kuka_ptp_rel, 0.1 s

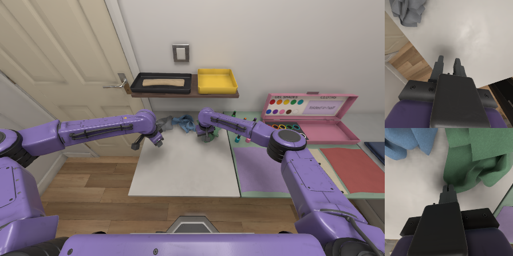R joints 79 17 82 66 -73 -86 61, 592 -69 26, 7 1 -100, 27 -96 1, 2. L joints 101 50 68 113 -76 -82 43, 501 180 121, 21 0 -98, -69 -71 -14, 27. Torso joints 747. Base. Head 0 50. Camera 127 0 679, 64 0 -77, 0 -100 0

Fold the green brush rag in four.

R: PTP_REL {A1 0.07, A2 1.68, A3 -0.05, A4 3.81, A5 -0.27, A6 -0.58, A7 0.17}
R: GRIP(0.0)
L: PTP_REL {A1 0.04, A2 -0.01, A3 0.02, A4 -0.01, A5 0.06, A6 -0.04, A7 0.00}
